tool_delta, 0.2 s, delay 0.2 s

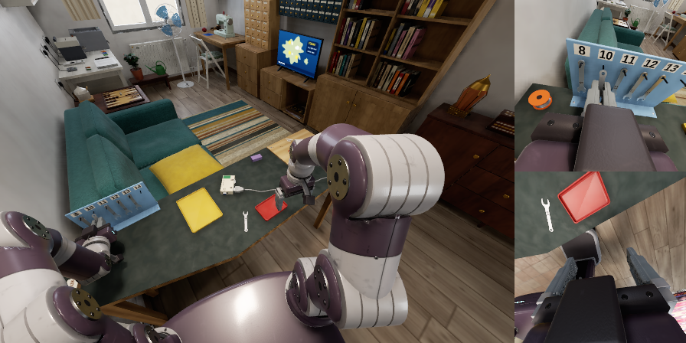R 122 534 364, 0 100 0, 94 0 34, 94. L -572 613 324, -57 31 76, 80 0 60, 9. Base. Camera 717, 0 73 69, 100 0 0

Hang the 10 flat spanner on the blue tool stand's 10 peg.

R500500500500500500500 L503500510500500500491 B500500500
